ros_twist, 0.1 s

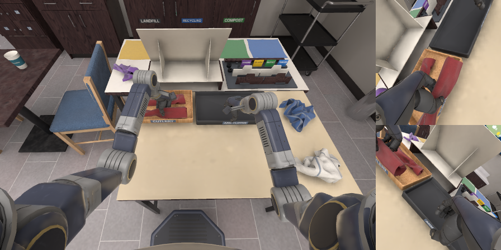R 558 -194 107, 0 0 -100, 97 25 0, 36, tips 15 22 124, 21 72 125, 4 72 126, -12 73 122, -28 75 109. L 589 115 88, -26 16 -95, -83 47 30, 0, tips 17 -39 123, 21 -55 125, 4 -54 124, -13 -52 123, -28 -52 110. Base. Head 0 56. Camera 106 -1 706, 56 0 -83, 0 -100 0

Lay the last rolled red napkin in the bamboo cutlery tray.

right_twist: {linear: {x: 0.000, y: 0.000, z: 0.000}, angular: {x: 0.00, y: 0.00, z: 0.00}}
right_gripper: {position: 0.035}
right_thumb: {thumb_x: 0.000, thumb_y: 0.000, thumb_z: 0.000}
right_index: {index_x: 0.000, index_y: 0.000, index_z: 0.000}
right_middle: {middle_x: 0.000, middle_y: 0.000, middle_z: 0.000}
right_ring: {ring_x: 0.000, ring_y: 0.000, ring_z: 0.000}
right_little: {little_x: 0.000, little_y: 0.000, little_z: 0.000}
left_twist: {linear: {x: 0.056, y: -0.001, z: -0.023}, angular: {x: 0.00, y: 0.14, z: 0.00}}
left_gripper: {position: 0.000}
left_thumb: {thumb_x: 0.000, thumb_y: 0.000, thumb_z: 0.000}
left_index: {index_x: 0.000, index_y: 0.000, index_z: 0.000}
left_middle: {middle_x: 0.000, middle_y: 0.000, middle_z: 0.000}
left_ring: {ring_x: 0.000, ring_y: 0.000, ring_z: 0.000}
left_little: {little_x: 0.000, little_y: 0.000, little_z: 0.000}
cmd_vel: {linear: {x: 0.000, y: 0.000}, angular: {z: 0.00}}
head: {pan: 0.00, tilt: 0.00}
